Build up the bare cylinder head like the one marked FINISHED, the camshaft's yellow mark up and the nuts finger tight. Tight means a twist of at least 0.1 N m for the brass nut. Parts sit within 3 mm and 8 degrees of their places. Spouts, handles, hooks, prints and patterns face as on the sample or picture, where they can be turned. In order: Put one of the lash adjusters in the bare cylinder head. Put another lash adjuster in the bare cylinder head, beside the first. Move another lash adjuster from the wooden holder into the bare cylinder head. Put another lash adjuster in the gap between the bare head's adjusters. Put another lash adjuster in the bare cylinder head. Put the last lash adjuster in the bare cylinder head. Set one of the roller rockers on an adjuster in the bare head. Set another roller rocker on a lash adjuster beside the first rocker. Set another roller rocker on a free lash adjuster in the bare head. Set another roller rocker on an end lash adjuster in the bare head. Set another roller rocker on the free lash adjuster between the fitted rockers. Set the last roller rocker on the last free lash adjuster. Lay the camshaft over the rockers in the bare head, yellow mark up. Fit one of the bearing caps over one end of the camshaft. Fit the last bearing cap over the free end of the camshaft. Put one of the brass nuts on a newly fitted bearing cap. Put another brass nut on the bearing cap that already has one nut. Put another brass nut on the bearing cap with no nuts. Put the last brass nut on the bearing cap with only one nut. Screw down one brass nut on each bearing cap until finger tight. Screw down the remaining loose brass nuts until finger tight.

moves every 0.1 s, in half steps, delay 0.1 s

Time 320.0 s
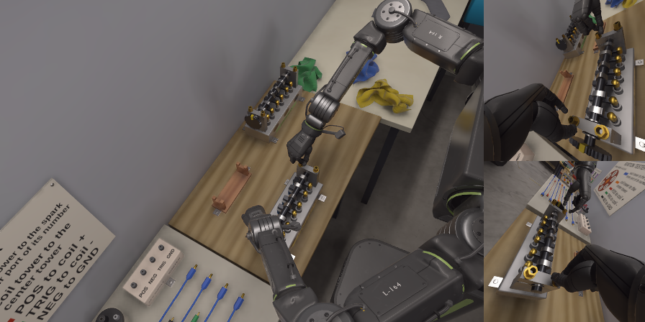C557 R520737401503600502420504440000t525537603i516530600m505536562r492534555l482533550e585655457 L486734346501600497533497406013t513479605i513443605m505464562r491466555l482467550e515655263

Rt495534476i505480481
Rt495532476i505479480m500500497
Rt495527479m500500497r500500498l500500498
R503502503t497520485i504485487m500500498
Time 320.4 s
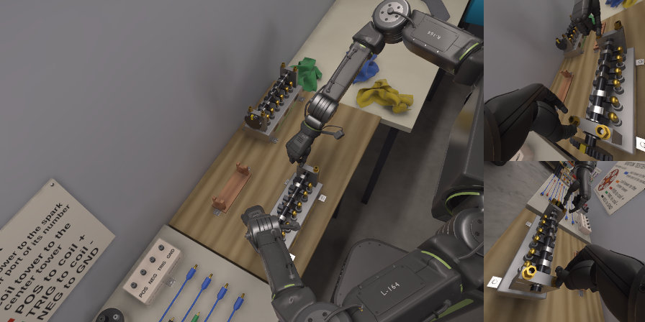C557 R519737401503600502420504440000t526549597i517528597m505536560r492534553l482533548e585655457 L486734347502600497533497406013t513479605i513443605m505464562r491466555l482467550e515656263

Rt493503498i500501500m500500501r499500500l500500501
Rt491479508i496522508m500500503r500500502
Rt488472509i495529509m500500504r500501503
R502502501i495533508r500500502l500500501
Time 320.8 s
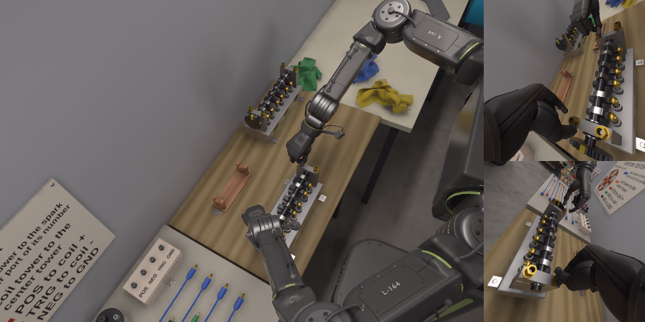C557 R520737401503600502420504441000t526544598i517531597m505536560r492534553l482533548e585655457 L486734347501600497533497406013t513479605i513443605m505464562r491466555l482467550e515655263

R500504500t489478506i496527508r500500502l500500501
Rt490482504i495528507l500500501
Rt494492501i496527506l500500501
R500508500t497498500i495530506
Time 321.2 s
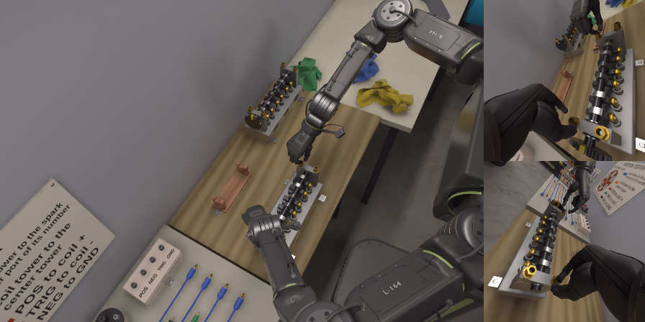C557 R520736401503600502420504441004t515522605i515542600m505536562r492534556l482533549e585654457 L486734347501600497533497406013t513479605i513443605m505464562r491466555l482467550e515655264

R500506500i495533506
R498504499i495536505
R497500497i495538504
R495496496i495540503
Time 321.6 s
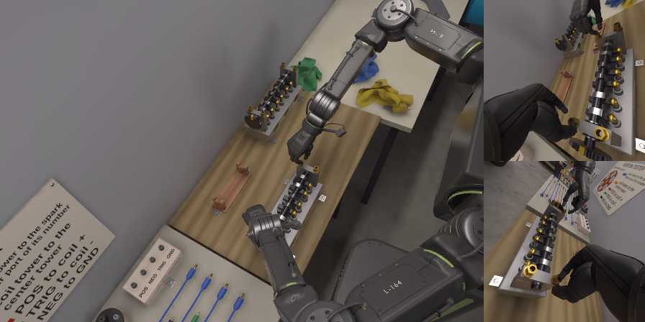C557 R520736402503600502420504441007t513521605i514545602m505536562r492534556l482533550e585654457 L487734347501600497533497406013t513479605i513443605m505464562r491466555l482467550e514656264

R498492493i495541502
R501492493i498520500
Ri502484500
Ri503475501
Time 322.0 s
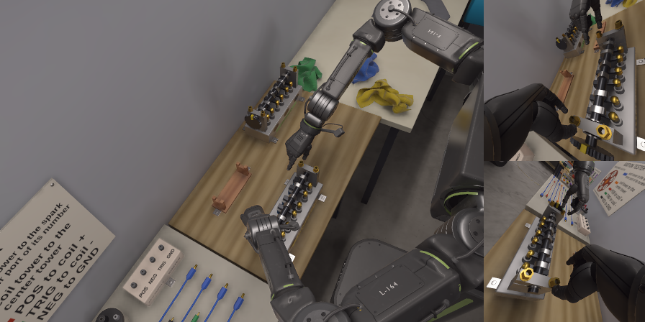C557 R519735401504600502420504440025t513521605i510582605m505536562r492534556l482533550e585654457 L485734346502600497533497406013t513479605i513443605m505464562r491466555l482467550e515656263

hold
Ri501490499
Ri500496499
hold
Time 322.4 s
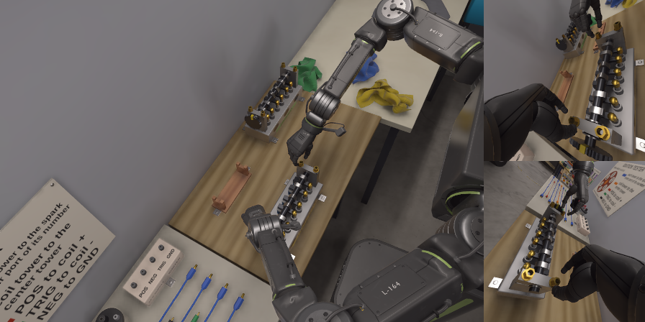C557 R520734401503600502420504441014t513521605i513559606m505536562r492534556l482533550e586653457 L486734347501600497533497406013t513479605i513443605m505464562r491466555l482467550e515655263

hold
R505492497501470498500t500499500i500501500e492496494 L511490496496476499500t500501500i500499500
R508484496504440498500e497518500 L518480491493450497500
R509476495504412498500 L523474488491426495500
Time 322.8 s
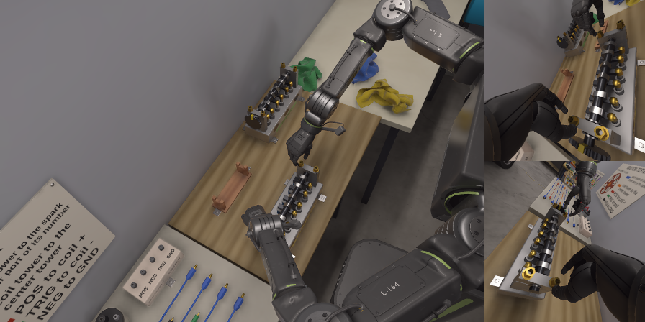C557 R520734401504600503425505434014t513521605i513558605m505536562r492534556l482533550e585653457 L487734346502600496539495408014t513479605i513442605m505464562r491466555l482467550e515655263

R515476491505396497500 L525472485489410494500
R519478489504384495500 L531480481489398491500
R524484486505378497500e464532468 L533492478490392490500
R527488483506378499500e453516459 L535506476493394489500
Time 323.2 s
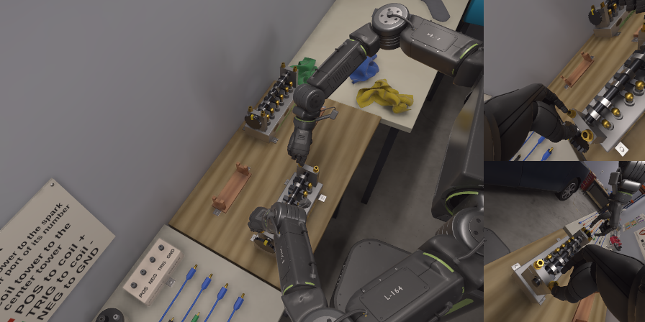C557 R522730400502600509476510403015t513520605i513559605m505536562r492534556l482533550e584659456 L491730343510599493580487441015t513480605i513442605m505464562r491466555l482467550e516656261

R529494483507378501500e450502454 L530518478494402488500
R531498484506378502500e443482449 L525524482496420489500
R531498484507378503500e440452441 L517522488498452493500e488512524
R530502486508378506500e442436435 L509520495498478496500
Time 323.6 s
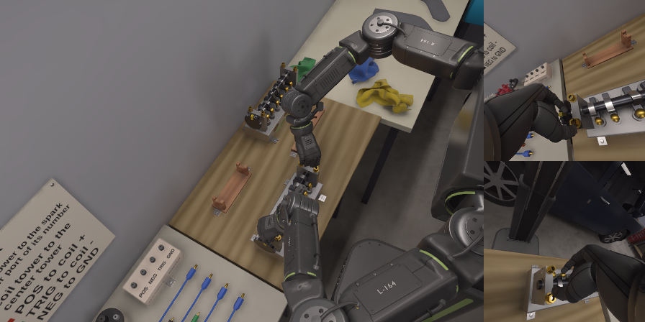C557 R526729397493599511546513412015t513520605i513559605m505536562r492534556l482533550e576660449 L496733340520598499598480491015t513480605i513442605m505464562r491466555l482467550e513659266

R530504488508378506500e449442436 L506514499
R528514491505380507500e458458440 L506514499
R522520495505382507500e466472447
R517522498503400505500e472482455 L502504501
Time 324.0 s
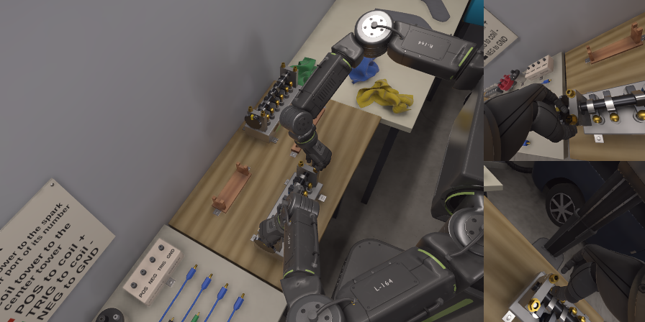C557 R530731394483598506592518465015t513520605i513559605m505536562r492534556l482533550e568651439 L497735339521598499598479497015t513480605i513442605m505464562r491466555l482467550e512660268

R511520499502436504500
R507518501
R503514503 L504498501
R503512503
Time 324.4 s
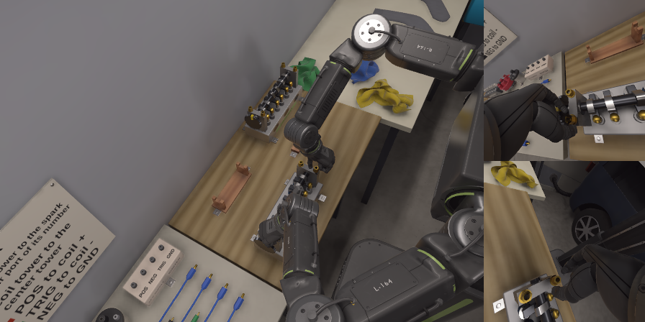C557 R531734394479598500598521500015t513520605i513559605m505536562r492534556l482533550e564649434 L497736339521598499598479497015t513480605i513442605m505464562r491466555l482467550e512660268

R503508500
R503504500
R503502500
hold
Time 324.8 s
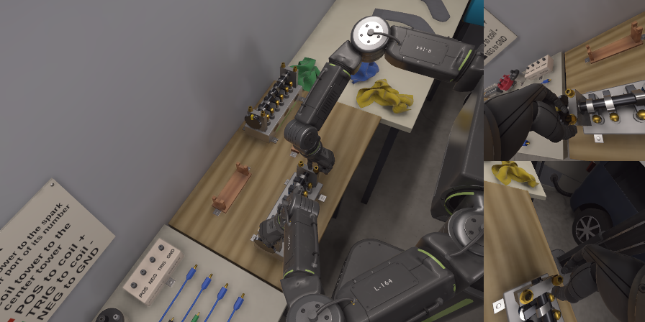C557 R531735394480598500598520500015t513520605i513559605m505536562r492534556l482533550e564650433 L497736339521598499598479496015t513480605i513442605m505464562r491466555l482467550e512660268

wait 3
R504502501t500503500i500498500 L502500501t500497500i500502500
R503504503t500506500i500495500 L503502503t500494500i500505500
R503504503
R503502503502502501500t500505500i500495500 L504502501502502501500t499495500i500505500
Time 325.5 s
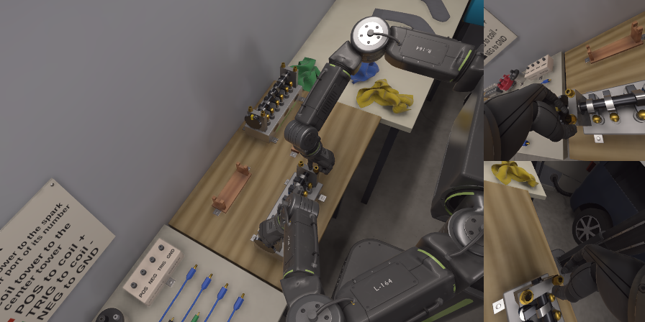C557 R532736394479598500598521500012t513522605i513557605m505536562r492534556l482533550e564650434 L497736339521598499598479497012t513478605i513443605m505464562r491466555l482467550e512660268

R504500501502510501500t500505500i500495500 L503500500502508501500t499495500i500505500
R503500500500520500500t500505500i500495500 L503500500500520500500t500495500i501505500
R504498498499536502500t500500499i501495500 L503498503500536500500t500501500i501505500
R504500498499554502500t500500499i501494500e507502513 L502498504499554502500i501505500
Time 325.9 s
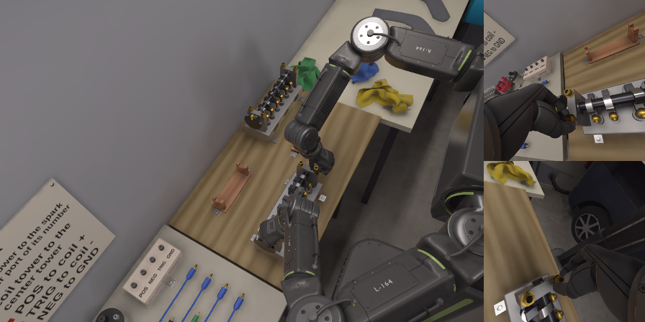C557 R532736394479598501598521496005t513527605i513551606m505536562r492534556l482533550e564651434 L497736339521598499597479492005t513473605i513449606m505464562r491466555l482467550e513661267

R504500498500574500500t501508498i501495498 L503498505500574500500t500488497i501509497m500500499l501500499
R501500498500590500500t502519494i502487494m500500498r500500498l500500499 L505498504500590500500t502477492i503518492m500500497r500500498l501500498
R500498497500602500500t504528489i504479489m500500497l501500498e522500533 L506498505500600500500t503469487i505524487e509482479
R500498497499606502500t504530487i504476488r500500497 L505498504502604501500t503472487i505524487m500500497r500500498l501500498e507478485
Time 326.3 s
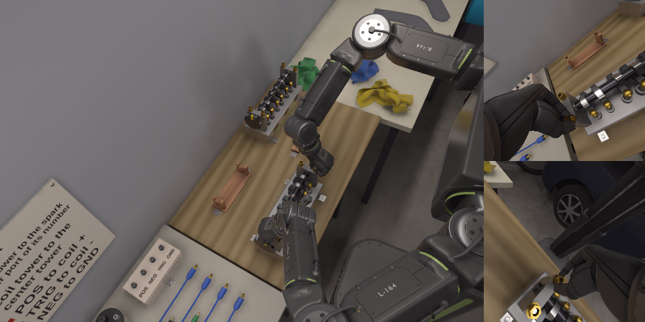C557 R532737394481598510588521458003t512527605i514549605m505536562r492534555l482533550e566651437 L497737340519598490587479455003t513473605i513451606m505464561r491466555l482467550e515659263

R498498499499606502500t505529487m500500497l501500498 L506498505502606501500t503472487i504525487m500500497r500500498l501500498
R498498499499606502500m500500497r500500498l500500498 L505498504502606501500i505524488r500500498
R498498499499606502500r500500498 L506498502500606500500m500500497r500500498l500500498
R500498500499608502500m500500497r500500498l500500498 L506498502500606500500
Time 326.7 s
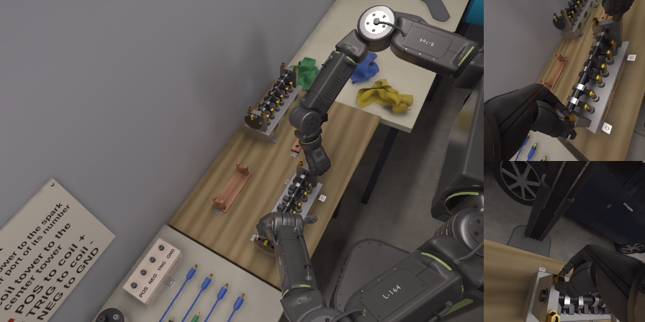C557 R531737394490598519547522414001t511529605i514549605m505537558r492534553l483533547e571649443 L497737340509598481544479413002t512472605i514452605m506464558r491466552l483467547e516656261

R499498502499606502500e527486527 L506498502500608500500t504472487m500500497r500500498l500500498
R499500502498606499500i504476488m500500497r500500498l500501498e527494527 L506498502502608501500
R499500502498606499500e525500526 L506498502502608501500
R500500503498608499500e524506525 L507498501500608500500m500499498r500499498l500499499
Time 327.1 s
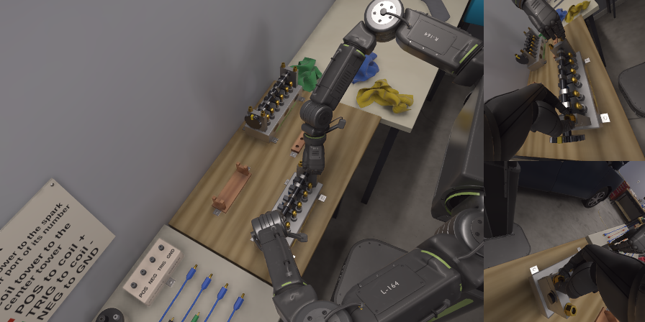C557 R531737394502598521486522403001t511529604i514549605m505537555r492534550l482533545e575646448 L497737340497598480484479403002t513471605i513451605m506463555r492466550l482467545e514655264

R500500503499608502500t507528487m500501498r500501498l500501498e522516523 L507498501499608502500
R499500504499608502500e519528521 L507498501499608502500
R499500504499608502500 L506498499499608502500
R499500504499608502500 L507498498497608500500r500499499l500499499
